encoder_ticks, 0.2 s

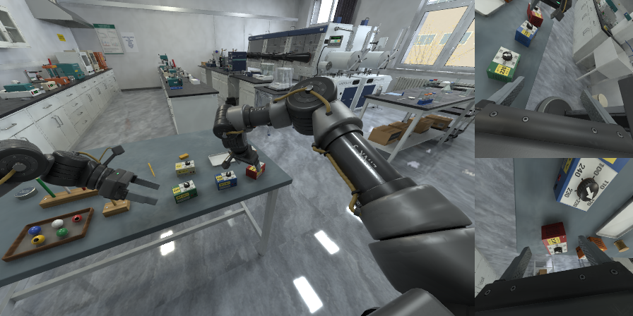R joints 112 11 -124 77 -80 1 -154, 661 -262 944, 29 -41 -87, 81 58 0, 92. L joints 84 39 -69 94 -62 33 -96, 542 103 1011, -12 -82 -56, -93 -11 36, 110. Torso joints 656. Head -19 34. Camera 134 -28 1371, 79 -27 -56, -32 -95 0
3318,2176,636,2928,1139,2055,300,92,2999,2496,1261,3115,1337,2420,952,110,656,1834,2434

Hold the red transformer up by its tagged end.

3312,2170,589,2918,1184,2066,305,92,3000,2495,1260,3114,1337,2421,952,110,655,1834,2434
